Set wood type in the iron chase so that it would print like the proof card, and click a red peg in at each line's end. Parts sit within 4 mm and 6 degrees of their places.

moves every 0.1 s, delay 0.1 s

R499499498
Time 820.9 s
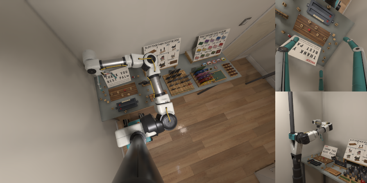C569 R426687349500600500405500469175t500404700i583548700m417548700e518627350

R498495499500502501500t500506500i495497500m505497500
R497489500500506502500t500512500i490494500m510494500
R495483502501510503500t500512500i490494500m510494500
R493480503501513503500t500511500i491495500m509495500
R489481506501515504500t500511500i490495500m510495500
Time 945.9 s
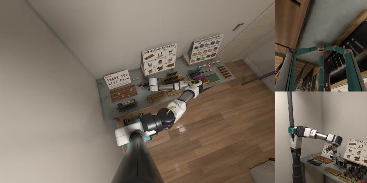C569 R554780376523594525468483593034t500477699i520512699m480512700e612671325

Rt500506498i492495497m508496497
Ri492496498
Ri495496499
Ri496494499m501499500
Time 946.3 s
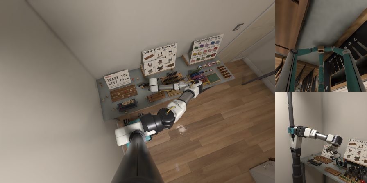C569 R554781376523594525468483593021t500481699i515511698m489507697e612672325

R499498499
hold
hold
R498483498500499500500
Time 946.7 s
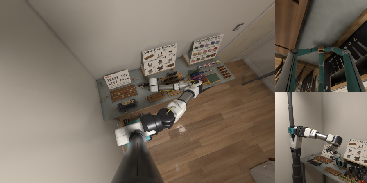C569 R554781376523594525468483593020t500481699i515511699m490506697e612672325

R497466498499496500500
R494445496496489500500
R491430494493481499500i497493498
R484421495490472499500e513470490
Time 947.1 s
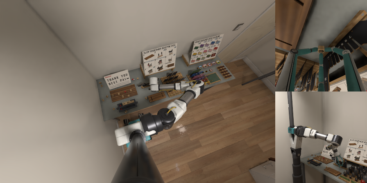C569 R553773375522594525464484592020t500481699i515511699m490506697e614669323

R476420496488464499500e508471495
R463427495487457500500e499473505
R450438492487453501500
R437453486489453502500
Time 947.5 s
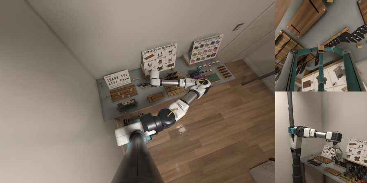C569 R546749374514597520434494575020t500481699i516510699m490506697e617660322

R428467480490455502500
R423479474492459503500e465492536
R421487470493462503500e461493537
R422492466495465504500
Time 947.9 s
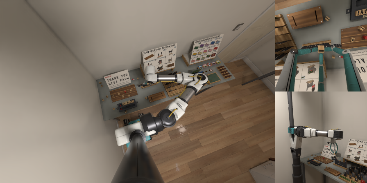C569 R524736369503599513406499533020t500481699i516510699m490506697e608655332

R423495463496466504500
R424497460497467505500
R426498457497467505500e452504529
R427500454498467506500e451505526
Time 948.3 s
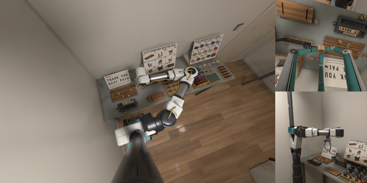C569 R499734357495600508400496495020t500481699i516510699m490506697e593654344

R429500451498466507500e449504524
R431503448499465507500
R434507446500463508500
R438512444501459510500
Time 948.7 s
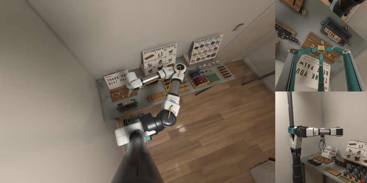C569 R476735342487599502410489459020t500481699i516510699m490506697e575656353

R444521444502456511500
R455537447504454512500e469534503
R465551454505455513500e481541498
R476565464505461512500e492548493
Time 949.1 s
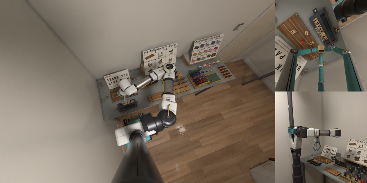C569 R457740325478597496440483422020t500481699i516510699m490506697e559662357

R483572474504469511500e498549490
R489568483503479508500
R492556490503487506500
R495536495502493503500
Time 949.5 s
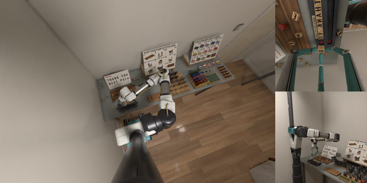C569 R450762315469595489476482405020t500481699i516510699m490506697e556678355

hold
hold
hold
hold
